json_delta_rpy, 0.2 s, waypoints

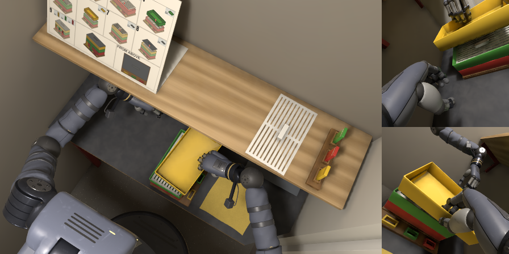R 453 -89 893, 6 28 -96, -4 96 27, 0, tips 14 40 124, 24 53 125, 4 51 124, -12 50 121, -27 51 109. L 536 194 883, 6 -16 -98, -34 92 -17, 34, tips 15 -22 125, 21 -71 125, 4 -71 125, -12 -72 121, -27 -73 110. Base. Camera 160 -166 2115, 31 16 -94, 51 -86 3

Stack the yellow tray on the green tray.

{"right": {"position": {"x": -6.8, "y": 17.3, "z": -5.6}, "rotation": {"roll": 0.0, "pitch": 0.0, "yaw": 12.4}, "grip": 0.01, "thumb": {"thumb_x": -0.7, "thumb_y": 27.3, "thumb_z": -13.0}, "index": {"index_x": -4.5, "index_y": -14.7, "index_z": -6.8}, "middle": {"middle_x": 0.8, "middle_y": -8.3, "middle_z": -4.8}, "ring": {"ring_x": 0.4, "ring_y": -4.6, "ring_z": -2.1}, "little": {"little_x": 0.2, "little_y": -0.9, "little_z": -0.3}}, "left": {"position": {"x": 0.5, "y": 0.2, "z": 0.3}, "thumb": {"thumb_x": 0.1, "thumb_y": 0.2, "thumb_z": 0.0}, "index": {"index_x": 0.0, "index_y": -0.1, "index_z": 0.0}, "middle": {"middle_x": 0.0, "middle_y": -0.1, "middle_z": 0.0}, "ring": {"ring_x": 0.0, "ring_y": -0.1, "ring_z": 0.0}, "little": {"little_x": 0.0, "little_y": -0.2, "little_z": 0.0}}, "base": {"forward": 0.0, "left": 0.0, "turn_left": -0.1}}
